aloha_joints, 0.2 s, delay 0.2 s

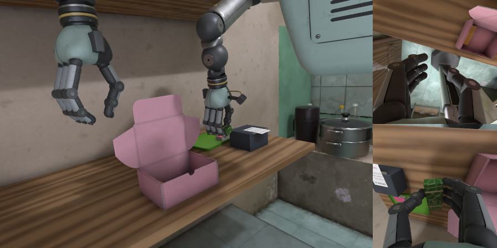R joints 108 26 -123 125 -74 -5 97, 424 -189 141, 10 -22 -97, 6 97 -22, 33, tips 0 -27 145, 23 23 147, 0 24 147, -23 22 147. L joints 131 46 -123 128 -72 20 -103, 427 229 277, 0 0 -100, 0 -100 0, 30, tips 0 25 145, 23 -23 147, 0 -23 147, -23 -23 147. Torso joints 824. Base. Camera 31 426 332, 65 -73 -22, -76 -65 -9
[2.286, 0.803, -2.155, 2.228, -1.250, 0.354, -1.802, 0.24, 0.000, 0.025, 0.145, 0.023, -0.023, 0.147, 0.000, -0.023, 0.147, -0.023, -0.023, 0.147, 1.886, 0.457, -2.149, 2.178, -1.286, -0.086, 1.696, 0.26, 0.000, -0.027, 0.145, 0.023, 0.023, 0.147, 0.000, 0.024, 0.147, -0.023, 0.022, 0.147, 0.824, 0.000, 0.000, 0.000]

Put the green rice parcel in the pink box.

[2.287, 0.803, -2.154, 2.230, -1.250, 0.354, -1.800, 0.24, 0.000, 0.025, 0.145, 0.023, -0.022, 0.147, 0.000, -0.022, 0.147, -0.023, -0.022, 0.147, 1.897, -0.017, -2.184, 1.877, -1.258, 0.179, 1.953, 0.15, 0.000, -0.023, 0.144, 0.023, 0.020, 0.146, 0.000, 0.021, 0.146, -0.023, 0.019, 0.146, 0.823, 0.000, 0.000, 0.000]
